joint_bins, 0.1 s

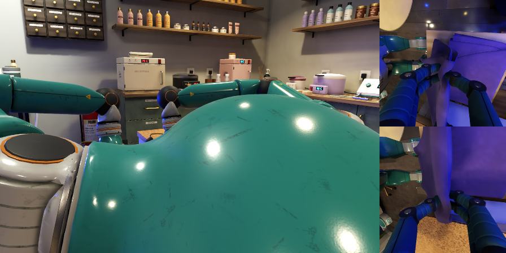R joints 128 58 -82 105 -63 90 -106, 431 -84 793, -30 0 -95, 95 1 -30, 3, tips 0 -9 144, 12 10 145, -12 11 145. L joints 132 60 -88 108 -60 86 74, 426 93 792, -30 -1 -95, 95 1 -30, 2, tips 0 9 143, 12 -11 145, -12 -10 145. Torso joints 268. Base. Camera -178 204 1102, 86 -45 -22, -46 -89 1

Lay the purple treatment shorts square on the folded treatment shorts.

127 126 128 123 128 130 125 0 128 128 128 128 128 128 128 128 128 127 126 128 122 129 131 124 0 128 128 128 128 128 128 128 128 128 128 128 128 128
